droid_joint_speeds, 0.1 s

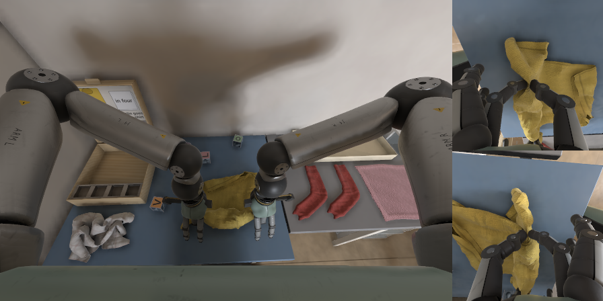R joints 92 26 -115 133 -70 -14 3, 324 -111 895, 0 0 -100, -98 -18 1, 0, tips 0 -10 144, 23 78 145, 0 8 145, -23 77 145. L joints 95 22 -118 132 -68 -14 9, 318 96 895, 0 0 -100, 99 -13 -1, 0, tips 0 11 144, 23 -78 145, 0 -6 145, -23 -78 145. Torso joints 789. Base. Head 0 52. Camera 130 0 1509, 61 0 -79, 0 -100 0

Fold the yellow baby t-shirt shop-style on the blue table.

[-0.01, 0.02, -0.01, 0.02, 0.00, -0.02, 0.00, 1.00, 0.000, 0.000, 0.000, 0.000, 0.000, 0.000, 0.000, 0.000, 0.000, 0.000, 0.000, 0.000, 0.00, 0.00, 0.00, 0.00, 0.00, 0.00, 0.00, 1.00, 0.000, 0.000, 0.000, 0.000, 0.000, 0.000, 0.000, 0.000, 0.000, 0.000, 0.000, 0.000, 0.000, 0.000, 0.000, 0.00, 0.00, 0.00]
